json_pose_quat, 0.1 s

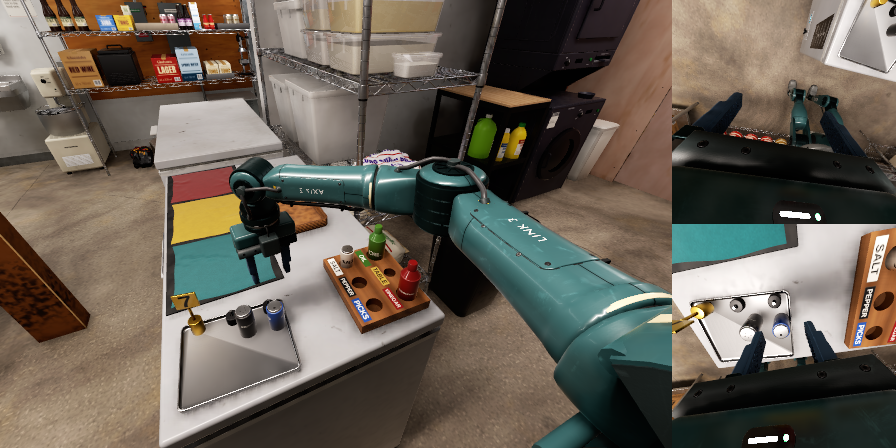R 556 -87 980, 0 0 -100, 8 -100 0, 55. L 334 311 1185, 0 -1 -100, 1 -100 1, 110. Base. Head -24 36. Camera 110 -36 1406, 74 -33 -58, -41 -91 0
{"right": {"position": [0.556, -0.087, 0.980], "rotation": [0.002, 0.999, 0.040, -0.001], "gripper": 0.055}, "left": {"position": [0.334, 0.311, 1.185], "rotation": [0.003, 1.000, 0.005, 0.002], "gripper": 0.110}, "base": [0.000, 0.000, 0.000], "head": [-0.418, 0.620]}

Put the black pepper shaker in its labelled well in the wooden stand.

{"right": {"position": [0.544, -0.047, 0.978], "rotation": [0.002, 0.998, 0.070, 0.000]}, "left": {"position": [0.333, 0.311, 1.184]}}
